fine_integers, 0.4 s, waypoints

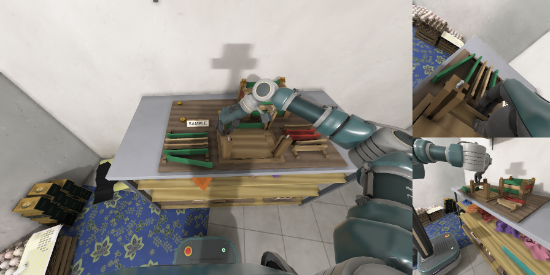R 518 -112 912, 1 7 -100, -1 100 7, 3, tips 15 37 124, 23 56 125, 6 56 125, -10 43 56, -22 42 51. Base. Camera 130 -29 1358, 63 0 -78, -2 -100 -2
51816,-11242,91248,-146,31258,1143,321,1507,3743,12410,2329,5561,12506,594,5568,12519,-1026,4283,5613,-2197,4151,5095,0,0,0

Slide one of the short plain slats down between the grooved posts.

51772,-11320,86815,-265,31339,987,0,1635,5130,11920,2221,4884,12260,558,4949,12239,-967,4150,5649,-2133,4150,5182,99,-15,3
